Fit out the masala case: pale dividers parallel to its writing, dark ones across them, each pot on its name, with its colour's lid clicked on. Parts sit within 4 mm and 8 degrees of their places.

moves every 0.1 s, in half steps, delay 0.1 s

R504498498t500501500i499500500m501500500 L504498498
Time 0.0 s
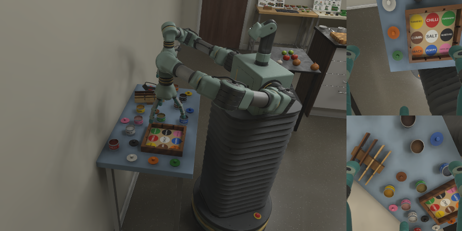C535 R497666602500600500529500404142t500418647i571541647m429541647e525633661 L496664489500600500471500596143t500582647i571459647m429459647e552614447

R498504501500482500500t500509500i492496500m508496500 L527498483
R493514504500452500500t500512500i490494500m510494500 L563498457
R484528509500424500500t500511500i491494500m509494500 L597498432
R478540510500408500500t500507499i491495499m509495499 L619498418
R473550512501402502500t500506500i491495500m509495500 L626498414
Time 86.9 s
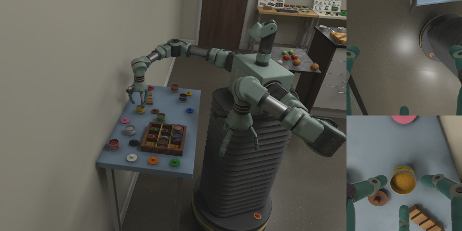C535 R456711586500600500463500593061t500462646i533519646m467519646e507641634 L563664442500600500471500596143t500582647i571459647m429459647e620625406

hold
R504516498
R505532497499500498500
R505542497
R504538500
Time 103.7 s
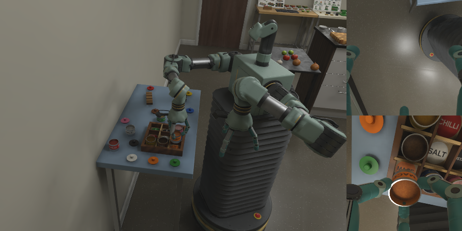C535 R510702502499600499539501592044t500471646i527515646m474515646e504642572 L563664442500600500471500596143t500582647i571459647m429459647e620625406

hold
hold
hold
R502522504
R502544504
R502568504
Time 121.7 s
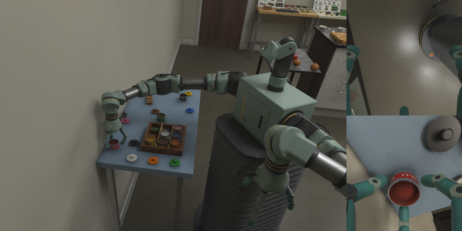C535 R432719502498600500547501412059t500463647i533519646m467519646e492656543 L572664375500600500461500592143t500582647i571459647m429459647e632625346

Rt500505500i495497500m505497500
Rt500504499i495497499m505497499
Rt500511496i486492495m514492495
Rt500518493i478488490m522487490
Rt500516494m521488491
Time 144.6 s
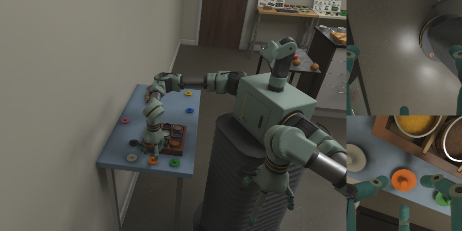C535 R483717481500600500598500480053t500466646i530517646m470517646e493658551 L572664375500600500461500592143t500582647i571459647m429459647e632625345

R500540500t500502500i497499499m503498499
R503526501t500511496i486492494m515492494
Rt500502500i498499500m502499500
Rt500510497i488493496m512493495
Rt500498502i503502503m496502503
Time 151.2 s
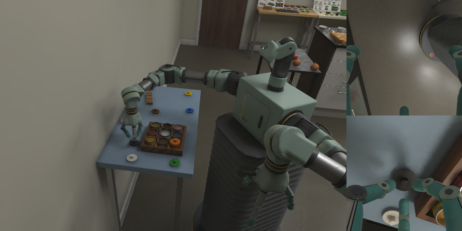C535 R455716512500600500598500479031t500476646i520512646m480511646e498654568 L572664375500600500461500592143t500582647i571459647m429459647e632625345

hold
hold
R502498499
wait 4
R504512503
R504528503
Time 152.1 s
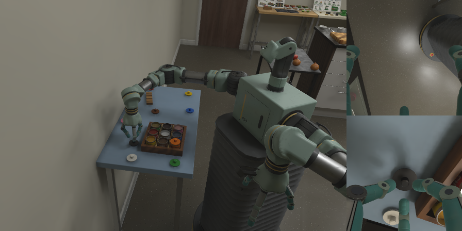C535 R455717512500600500598500479031t500476646i520512646m480511646e498654568 L572664375500600500461500592143t500582647i571459647m429459647e632625345

R505538504
R504536503
R504526503
hold
hold
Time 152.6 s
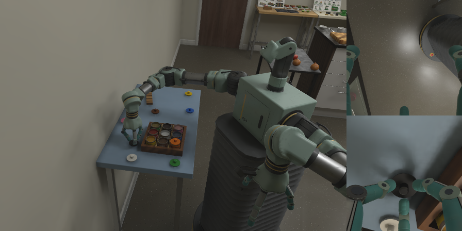C535 R456723512500600500598500479031t500476646i520512646m480511646e498657568 L571664375500600500461500592143t500582647i571459647m429459647e632625345

hold
hold
Rt500504500i497498500m503499500
Rt500508500i494496500m506497500
Rt500507497i491495496m509495496
Rt500502500i498499500m502499500
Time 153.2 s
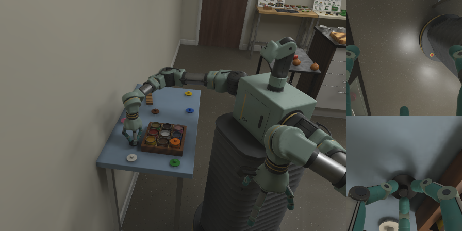C535 R456723512500600500598500479021t500482646i516510646m484509646e498658568 L572664375500600500461500592143t500582647i571459647m429459647e632625345

Rt500503501i498499501m502499501
Rt500501502
Rt500503501i497498501m503498501
Rt500510495i488493493m512493493
R500492500t500519489i477487484m523487484
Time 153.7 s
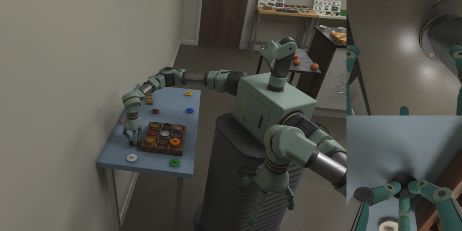C535 R456723512500600500598500479014t500485647i513508647m487507647e498658568 L572664375500600500461500592143t500582647i571459647m429459647e632625345

R500472500
R504446503500502500500t500514493i483490489m517490489
R516418509500504500500t500512494i485490491m515491491
R533402519500508500500t500511494i485491491m514491491
R561412533500510500500i486492492m514492492
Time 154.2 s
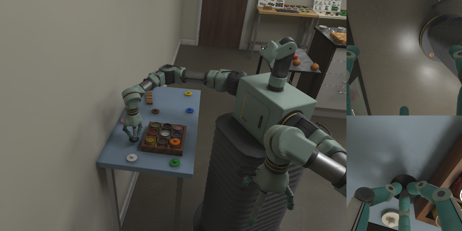C535 R456716513500600500598500478010t500487646i511507646m489507645e498655569 L571664375500600500461500592143t500582647i571459647m429459647e632625345

R587430548500510500500t500510495i487492492m513492493
R606458561500510500500m512493493
R616476567499510498500
R620488567499512498500i488493493
R622494566501512497500t500509495m512493493
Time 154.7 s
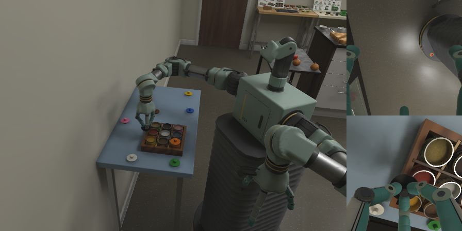C535 R474705522499600500596501471011t500487646i511507646m488507646e505649583 L572664375500600500461500592143t500582647i571459647m429459647e632625345

R617494564501512497500
R609496559501510497500
R591496551499510498500t500510495
R571498539t500511495i487492492m513492492
R545498524
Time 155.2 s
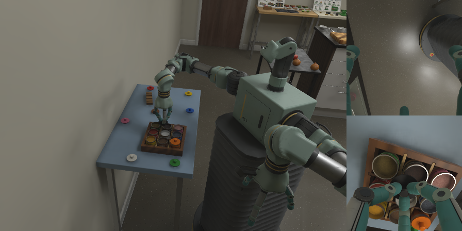C535 R494704534500600500593500464011t500487646i511507646m488507646e518649599 L572664375500600500461500592143t500582647i571459647m429459647e632625345

R523498513502502499500
hold
hold
R502498499500500500500t500510495i488492493m512493493
hold
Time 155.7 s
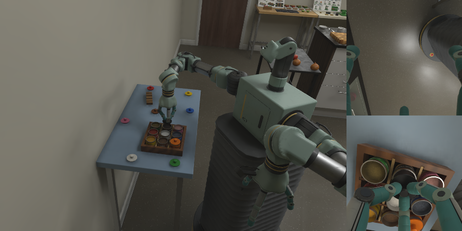C535 R498704536500600500593500463011t500487646i511507646m489507646e521649602 L571664375500600500461500592143t500582647i571459647m429459647e632625345

hold
R504514498
R504530498
R504538498i489493493m511493493
R502536499
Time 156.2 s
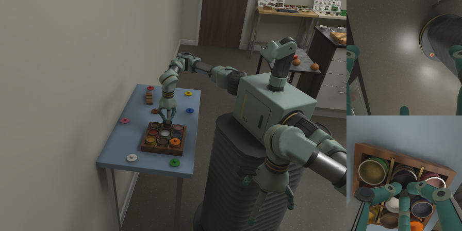C535 R498707535500600500593500463011t500487646i511507646m489507646e521649602 L572664375500600500461500592143t500582647i571459647m429459647e632625345

R502532499
R503530501
R503526501i488492493m512492493
R503520501
R503508501t500512494i485491491m514491491
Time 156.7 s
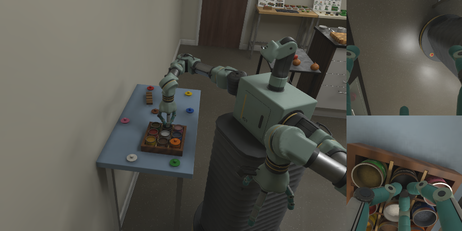C535 R498712535499600500593500463010t500487645i511507645m489507645e521651602 L572664375500600500461500592143t500582647i571459647m429459647e632625345

R503498501t500514493i483490489m517490489
R503496501i482489489m518490489
Rt500515492i481489488
R504496503
R504496503i482489488
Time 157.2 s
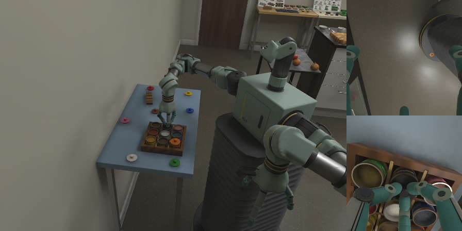C535 R498712535500600500593500463010t500487645i511507645m489507645e521652602 L571664375500600500461500592143t500582647i571459647m429459647e632625345

hold
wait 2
Rt500511495i486492492m513492492
Rt500504499i495497498m505497498
R502494499t500499500i501500500m499500500
R502490499t500498500i502501500m498501500
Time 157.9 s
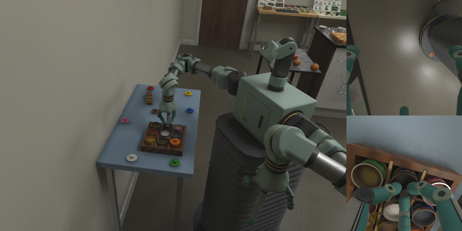C535 R499711535500600500593500463012t500486646i512507646m488507646e521651602 L572664375500600500461500592143t500582647i571459647m429459647e632625345

R502474492t500497499i502501499m498502499
R506456478t500496499i503502499m497502499
R513454443500502500500t500494500i506503500m494503500
R521462404500504500500t500494501i506503501m494503501
R526478372500506500500
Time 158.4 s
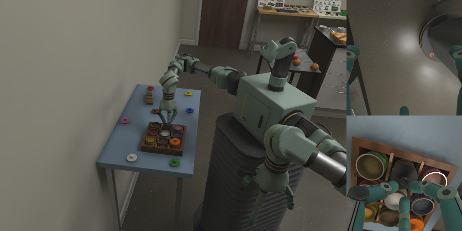C535 R499706531500600500593500462024t500480646i517510645m483510645e519650600 L572664375500600500461500592143t500582647i571459647m429459647e632625345

R530490357500506500500i502501501m498501501e403514371
R531496351500506500500e407510353
R533500350500506500500m499500501e416512345
R535504349498506501500t500499500
R534510352498506501500
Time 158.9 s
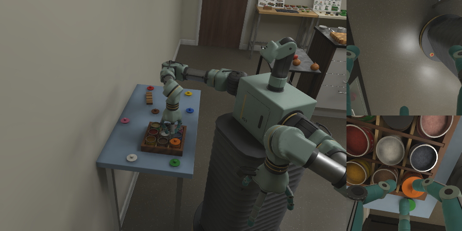C535 R504705503500600500591500459030t500477646i520511646m480512647e501652576 L571664375500600500461500592143t500582647i571459647m429459647e632626345

R530528366498506501500
R527546386
R518558420498504501500
R513558452498504501500
R506542481
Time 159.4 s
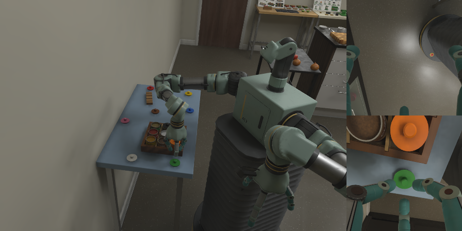C535 R509712480500600500590500456031t500476646i520511646m480512647e493658549 L572664374500600500461500592143t500582647i571459647m429459647e632626345

hold
hold
R501502502
hold
hold
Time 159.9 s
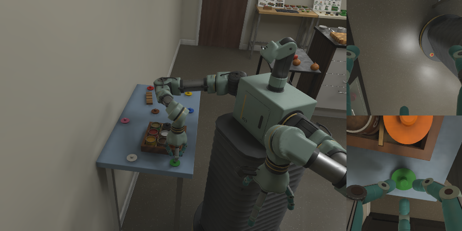C535 R510716478500600500589500455031t500476646i520511646m480512647e493662546 L572664375500600500461500592143t500582647i571459647m429459647e632626345

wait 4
R500498504
hold
hold
hold
R501514502
R501530502499500498500
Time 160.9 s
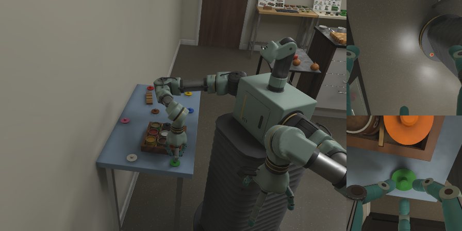C535 R510716478500600500589500455031t500476646i520511646m480512647e493662546 L572664375500600500461500592143t500582647i571459647m429459647e632626345

R501540502
R502538504
R500526504500500500500
hold
hold
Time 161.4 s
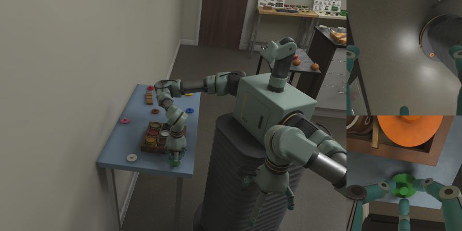C535 R510723478500600500589499455031t500476646i520511646m480512647e494667547 L572664375500600500461500592143t500582647i571459647m429459647e632626345

hold
hold
Rt500508500i496498500m505497500
Rt500510500
Rt500505500i496498500m505497500
Rt500504500i496498500m505497500
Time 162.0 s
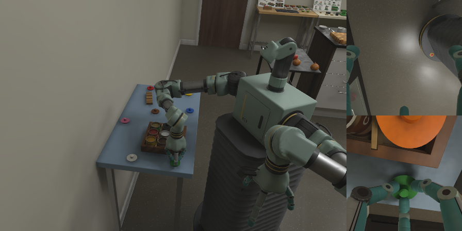C535 R509723478500600500589500455021t500484646i517510647m483509647e494667547 L572664375500600500461500592143t500582647i571459647m429459647e632626345

Ri496498500
Rt500501500i499499500m502499499
Rt500506497i492495496m509495495
Rt500508496i490494494m511493493
R501484502t500506497i493496496m508495496
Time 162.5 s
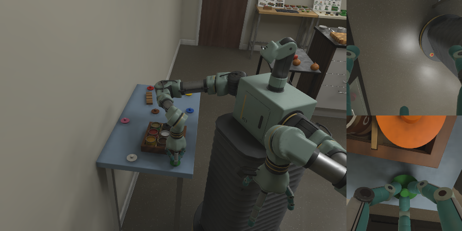C535 R509723478500600500589500455012t500486646i513507646m488507646e494667547 L572664375500600500461500592143t500582647i571459647m429459647e632626345

R501456502t500507497i492496496m508495496
R498424508t500508496i491495495m510494495
R491396521m510493494
R481396549
R465414583
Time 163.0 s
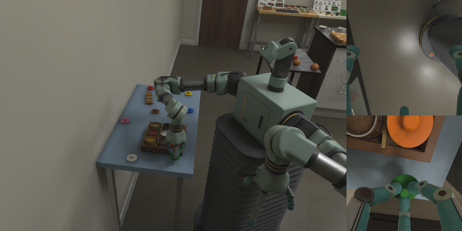C535 R509712480500600500589500455011t500487646i512507645m488507646e493661547 L572664374500600500461500592143t500582647i571459647m429459647e632626345

R453444612
R443470631
R441488639
R440496641
R440500641
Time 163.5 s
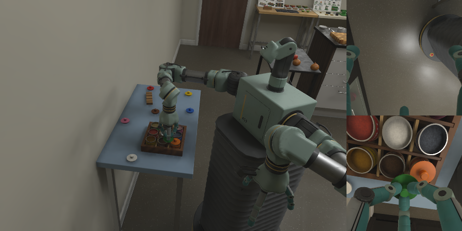C535 R499703501500600499589499455011t500487646i512507645m488507646e498652569 L572664375500600500461500592143t500582647i571459647m429459647e632626345

R439500640
R440502637
R441502632
R451502615
R462500593
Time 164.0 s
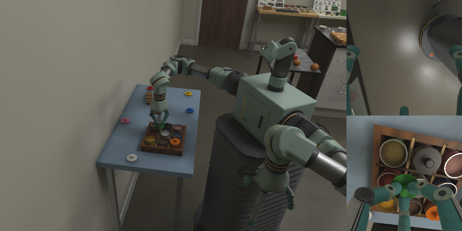C535 R487704528501600499589499455011t500487646i512507645m488507646e511650592 L572664375500600500461500592143t500582647i571459647m429459647e632626345

R473498564
R486498537
hold
hold
hold
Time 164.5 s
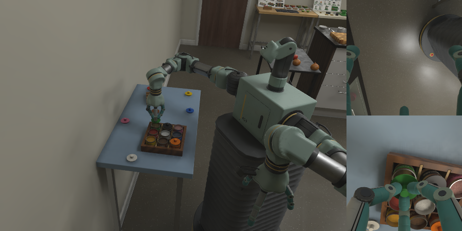C535 R483704538500600499589499455011t500487646i512507645m488507646e518649599 L571664375500600500461500592143t500582647i571459647m429459647e632626345

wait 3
R502496499t500509496i491494495m509493495
hold
hold
R503514496502500504500
R504528495501500506500
R504538495t500508496i492494495m508494495
R504534498500500504500
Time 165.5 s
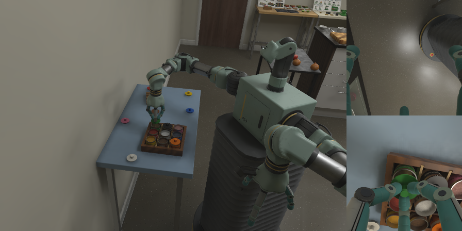C535 R483706538499600500589501455011t500487646i512507645m488507646e518649599 L571664375500600500461500592143t500582647i571459647m429459647e632626345

R502530499
R502528499501500502500
R503526501
R503520501i491494495m508493495
R501508502t500512494i487492493m512491493
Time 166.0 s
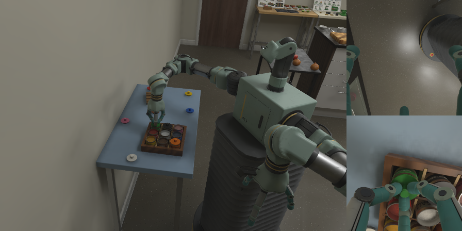C535 R483712537497600501589503455011t500487646i512506645m489506645e518651599 L572664375500600500461500592143t500582647i571459647m429459647e632626345

R501496502t500515492i483490490m515489491
R501494502t500516491i480489487m521489486
hold
Ri481489488
Rt500513493i484491490m517490489
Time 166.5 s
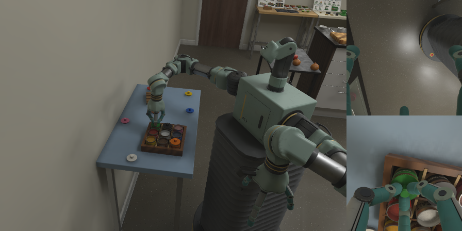C535 R482712537497600501589503455010t500488645i512506645m489507645e518651599 L571664375500600500461500592143t500582647i571459647m429459647e632626345

Rt500510495i487493493m514492492
hold
Rt500508496i490494494m511494494
Rt500503499i496498498m504498498
R503494501t500499500i501500500m499500500
Rt500498500i501501500m498501500
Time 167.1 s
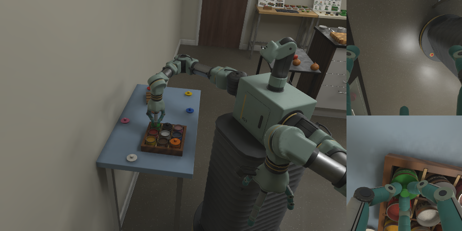C535 R483711537497600501589503455012t500487646i513507645m488507646e518651599 L571664375500600500461500592143t500582647i571459647m429459647e632626345

R502488499t500497500i502501500m498501500
R500470496t500496500i503502500m497502500
R494452485t500494500i506503500m494503500
R480454454t500494501i504503501
R463468418i503502501m496502501
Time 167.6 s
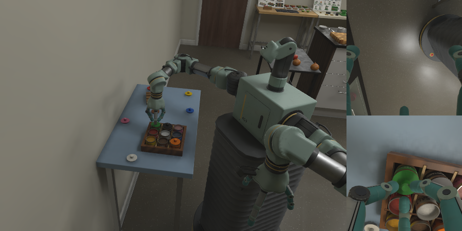C535 R482707536497600501589503455024t500480646i518510645m483510646e517650598 L572664375500600500461500592143t500582647i571459647m429459647e632626345

R449492389499500498500
R442510375t500499500m498501501
R440520369499500498500t500499500i501501500
R440526369
R442526368499500498500
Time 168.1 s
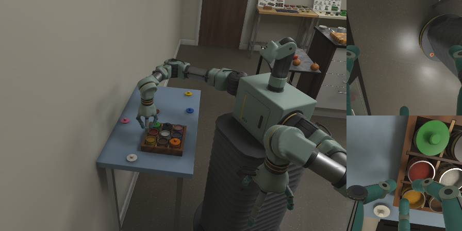C535 R472707515499600500589501455030t500477647i520511646m480511647e504651581 L571664375500600500461500592143t500582647i571459647m429459647e632626345

R441528370
R444530376
R447530385
R459530406500500500500
R470528432
